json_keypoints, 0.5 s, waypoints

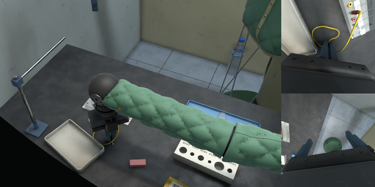R 820 -53 233, 0 0 -100, 0 -100 0, 110. L 822 413 18, 0 2 -100, -98 -19 0, 5. Camera 826 967 802, -12 -67 -73, -99 17 0
{"right": {"points": [820.2, -53.0, 352.7, 820.0, 11.7, 232.5, 820.0, -118.3, 232.9]}, "left": {"points": [822.3, 410.2, 138.0, 809.5, 410.7, 18.0, 834.2, 415.4, 18.0]}}

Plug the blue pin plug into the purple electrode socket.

{"right": {"points": [820.3, -53.4, 352.5, 820.2, 11.4, 232.4, 820.2, -118.6, 232.6]}, "left": {"points": [817.8, 399.7, 161.9, 809.0, 389.5, 42.2, 829.3, 386.3, 42.8]}}
